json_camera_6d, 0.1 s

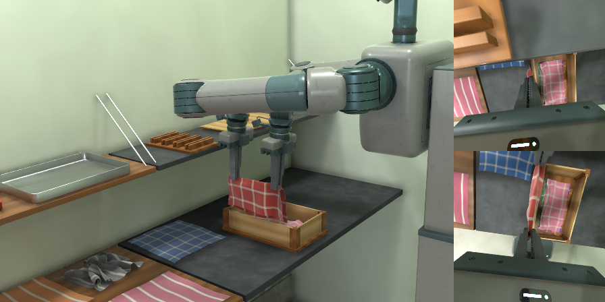R 159 111 1757, -3 95 32, 65 -23 73, 9. L 27 86 1865, -3 94 33, 65 -23 73, 2. Base. Camera 816, -4 -96 -27
{"right": {"position": [0.159, 0.111, 1.757], "rotation": [-0.762, -0.235, 0.603, 0.647, -0.227, 0.728], "gripper": 0.009}, "left": {"position": [0.027, 0.086, 1.865], "rotation": [-0.762, -0.235, 0.603, 0.646, -0.232, 0.727], "gripper": 0.002}, "base": [0.000, 0.000, 0.000]}

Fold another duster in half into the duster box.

{"right": {"position": [0.181, 0.100, 1.783], "rotation": [-0.762, -0.244, 0.600, 0.647, -0.231, 0.727], "gripper": 0.004}, "left": {"position": [0.048, 0.076, 1.890], "rotation": [-0.762, -0.245, 0.599, 0.646, -0.236, 0.726], "gripper": 0.005}, "base": [0.000, 0.000, 0.000]}
